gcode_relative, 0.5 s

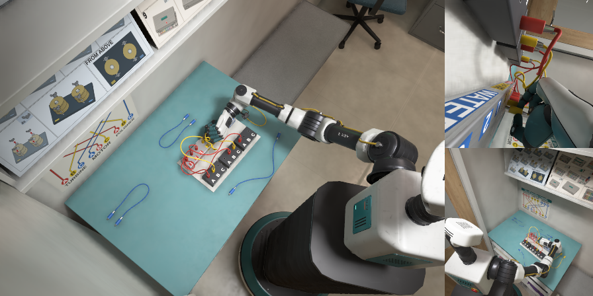R 577 -318 66, 84 32 -44, -31 95 10, 1, tips 17 34 106, 18 55 110, 6 45 63, -10 42 56, -22 42 51. Base. Camera 442 261 1272, 4 -41 -91, -98 -20 5

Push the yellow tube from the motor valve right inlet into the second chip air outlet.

G91 G1 X-1.5 Y0.2 Z-0.3 A0.0 B0.0 C0.0 S0.0
